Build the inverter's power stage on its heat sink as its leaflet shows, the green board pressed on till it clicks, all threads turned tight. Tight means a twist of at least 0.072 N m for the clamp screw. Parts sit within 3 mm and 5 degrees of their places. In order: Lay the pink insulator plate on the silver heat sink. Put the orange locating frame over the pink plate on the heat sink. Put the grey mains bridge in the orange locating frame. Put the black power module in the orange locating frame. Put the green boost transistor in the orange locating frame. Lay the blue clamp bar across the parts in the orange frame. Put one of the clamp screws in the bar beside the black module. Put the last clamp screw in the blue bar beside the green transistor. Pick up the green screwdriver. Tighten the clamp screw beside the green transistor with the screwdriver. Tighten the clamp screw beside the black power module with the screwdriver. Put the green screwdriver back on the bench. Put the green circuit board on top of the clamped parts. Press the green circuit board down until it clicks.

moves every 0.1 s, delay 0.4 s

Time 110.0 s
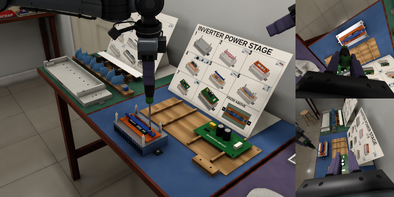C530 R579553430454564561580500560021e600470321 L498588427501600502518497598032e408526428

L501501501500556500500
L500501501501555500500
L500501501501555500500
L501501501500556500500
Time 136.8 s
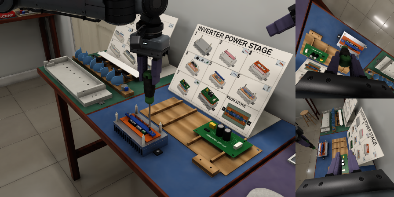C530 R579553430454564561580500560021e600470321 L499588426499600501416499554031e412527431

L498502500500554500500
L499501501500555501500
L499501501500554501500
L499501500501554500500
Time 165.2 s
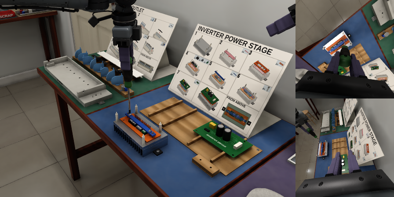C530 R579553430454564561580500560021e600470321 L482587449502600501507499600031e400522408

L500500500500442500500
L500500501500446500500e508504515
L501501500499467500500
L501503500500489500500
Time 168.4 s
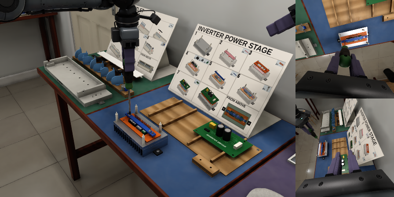C530 R579554430454564561580500560021e600470321 L483588449498600499512499401031e418526404

L499498501500453500500
L500499501500444500500
L500499501500442500500
L499500500501442500500
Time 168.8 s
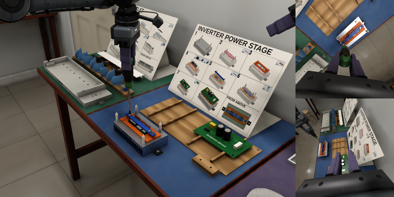C530 R579553429454564561580500560021e600470321 L483587449498600500478499402031e421526403

L499500500501443500500
L499500501500443500500
L500500500500442500500
L500500500501442500500
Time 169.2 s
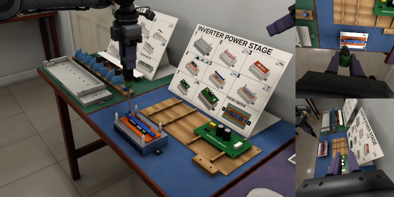C530 R579553429454564561580500560021e600470321 L482587449499600498560499420031e417525401

L499500500501442500500
L499500500500442500500
L500500499500443500500
L500500499500442500500
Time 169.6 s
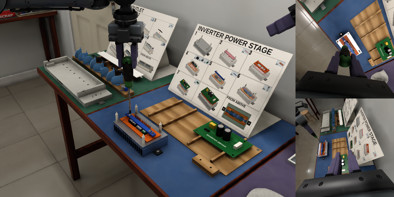C530 R579553429454564561580500560021e600470321 L482587449500600498599500484031e410524402

L500499500500442500500
L500500500500442500500
L500500500501442500500
L500500500500442500500
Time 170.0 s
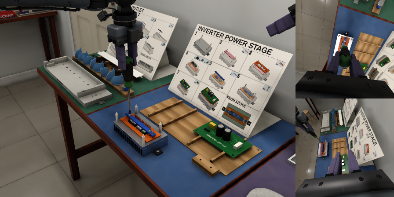C530 R579553429454564561580500560021e600470321 L482587449501600500567500574031e404522405

L500500499500443500500
L501500498500442500500
L501500501500442500500
L501500501500442500500
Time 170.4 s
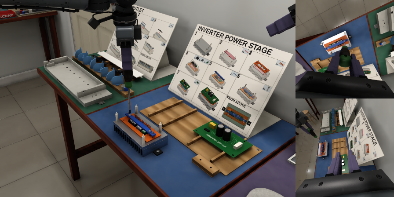C530 R579553430454564561580500560021e600470321 L482587449501600501485499599031e400522410

L501500500500446500500e506504518
L500501500500467500500
L500503499500489500500
hold
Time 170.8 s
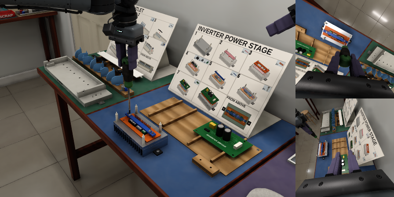C530 R579553430454564561580500560021e600470321 L482587449500600502414499550031e400523415

L500501501500500500500
L500500501
hold
L500500500500504500500
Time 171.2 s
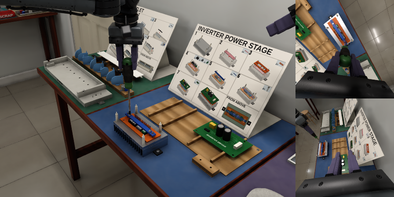C530 R579553430454564561580500560021e600470321 L482588449499600502401499512031e402524419

L500501500500523500500
L499503500500544500500
L499502500500553500500
L499502500501555500500
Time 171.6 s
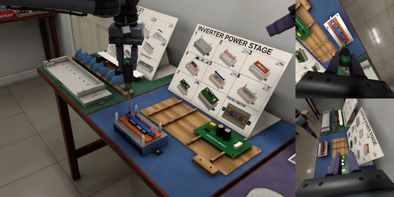C530 R579553430454564561580500560021e600470321 L482588449499600502401499512031e402524419

L499502500501555500500
L499502501501555500500
L499502501501556500500
L499501501501555500500
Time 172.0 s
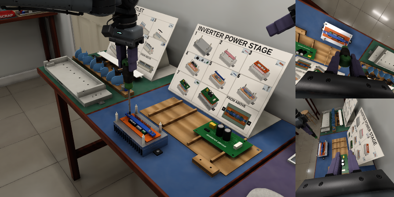C530 R579553430454564561580500560021e600470321 L482588449501600501428500570031e401523413

L500501501501554500500
L500501502500555501500
L501501501501555500500
L500501501501555500500
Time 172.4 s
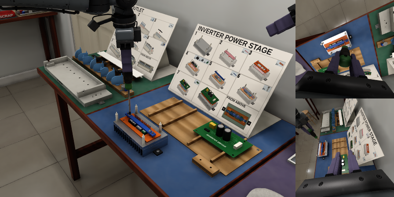C530 R579554430454564561580500560021e600470321 L482589449502600500495500600031e401522408

L500501500501555500500
L500501501500555500500
L501501501500555500500
L500502501500555500500
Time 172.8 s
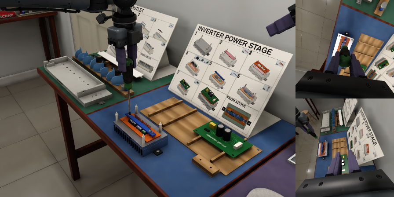C530 R579553430454564561580500560021e600470321 L482589449501600499577500563031e404522404

L501502500501555500500
L500502500500555500500
L501502500500555500500
L501502500500552500500
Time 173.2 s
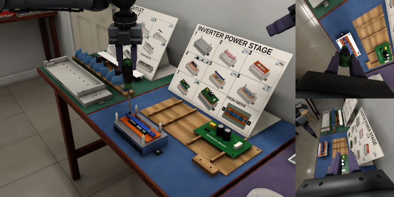C530 R579553430454564561580500560021e600470321 L482589449500600498599500484031e409524404

L500502500500533500500
hold
hold
hold
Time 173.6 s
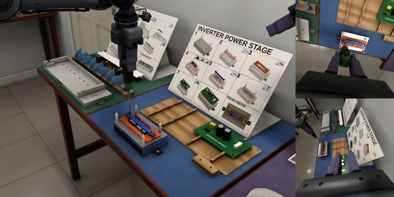C530 R579553430454564561580500560021e600470321 L482589449498600499555500416031e415525404

L500502500500526500500e496501505
L501502499500546500500
L500502499500534500500
L500502500500513500500
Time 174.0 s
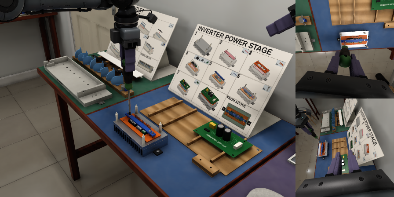C530 R579553430454564561580500560021e600470321 L482589449499600499538499408031e418526404

L500502500
hold
hold
L500501500500498500500
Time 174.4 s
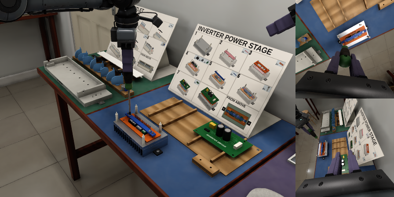C530 R579553430454564561580500560021e600470321 L482589449498600500496500400031e419526405

L500500500500495500500
L500497500
L500495500500494500500
L500496500500476500500
L500498501500456500500
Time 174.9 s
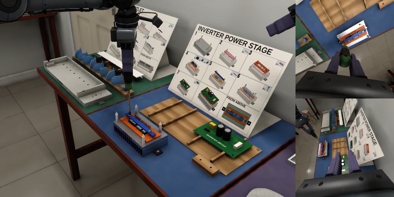C530 R579553430454564561580500560021e600470321 L482589449498600500496500400031e419526405

L500500501500447500500
L499500500501445500500
L499500500501445500500
L499500500500445500500
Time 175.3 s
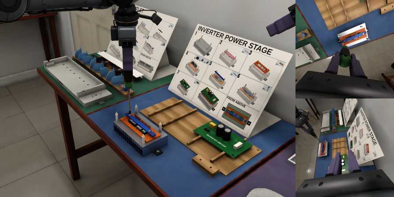C530 R579553429454564561580500560021e600470321 L482587449498600499515499401031e419526402

L500500500500445499500
L500500500501449499500
L499502500500469500500
L500503500500490500500
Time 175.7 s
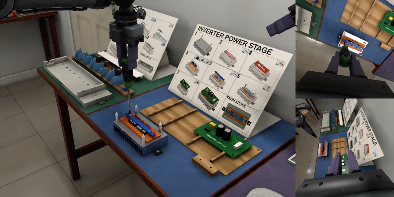C530 R579553430454564561580500560021e600470321 L482587449499600499583500444031e413524403

hold
L500500501500500500500
hold
hold
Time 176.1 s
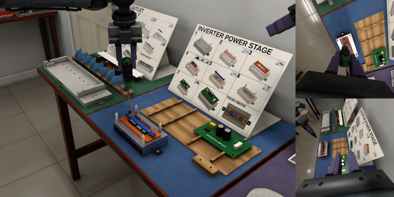C530 R578553430454564561580500560021e600470321 L482588449501600499600499510031e407523404

L501502501501525500500
L501503501501546500500
L500502501500533500500
L500502500500513500500
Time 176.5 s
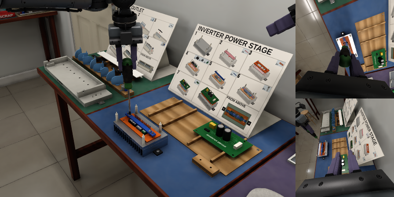C530 R579553430454564561580500560021e600470321 L482588449501600498599500512031e408523404

hold
hold
L499502499500499499500
L499500499500496499500
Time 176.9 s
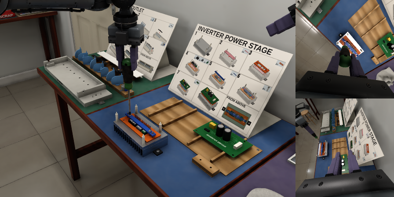C530 R579553430454564561580500560021e600470321 L482589450500600499596500471031e410524404

L500497500
L500493500
L500489500
L499487501501501499500
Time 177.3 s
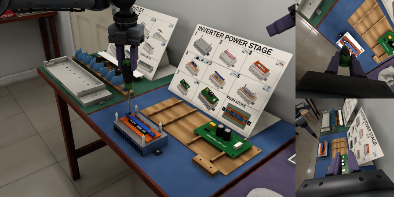C530 R579553430454564561580500560021e600470321 L482589450500600499595499469031e410524404

L497487507504504495500
L493487514506508491500
L491491518508510488500e460490513
L492497519510511487500e436483537
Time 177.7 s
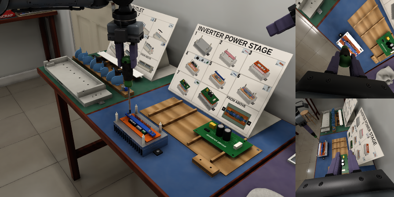C530 R579553430454564561580500560021e600470321 L482586450501600499596499472031e412524401

L490499520511512487500e427474553
L490501521513514485500e430463553
L489501524516515483500e441458539
L486501528519516482500e456460520
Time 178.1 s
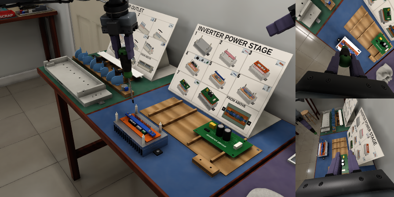C530 R579553429454564561580500560021e600470321 L480581454513599506592490462031e403521402

L484501531523517481500e468466507
L482500534527517480500e478474501
L481500533528515481500
L483499529526512484500
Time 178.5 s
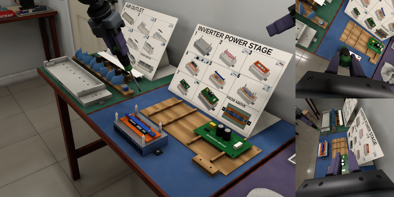C530 R579553430454564561580500560021e600470321 L476581464538591520578480441031e374507422

L487499522521508489500
L491499513513505493500
L496500506506502497500
hold
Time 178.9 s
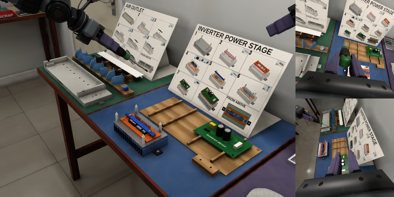C530 R578553430454564561580500560021e600470321 L469581478568564535555488417031e364495424

hold
hold
hold
R500503500e500504500 L500503500e500504499
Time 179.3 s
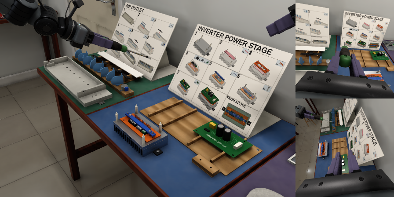C530 R579553430454564561580500560021e600470321 L464581485578547541546500411031e364495426

R500509500e500510500 L500509500e500510499
R500516500e500515500 L500515500500500499500e500515500
R500520500e500519501 L500519500e501519500
R500524500e500522502 L500524500e502522500
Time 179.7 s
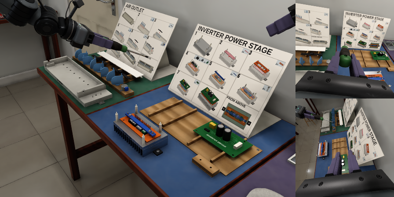C530 R579554430454564561580500560021e600470321 L465581485578547541547501412031e364495425

R500524500e500522501 L500524500e502522500
R500521500e500521500 L500521500e500520500
R500520500e500521500 L500521500e500520500
R500520500e500520500 L500520500e500520499
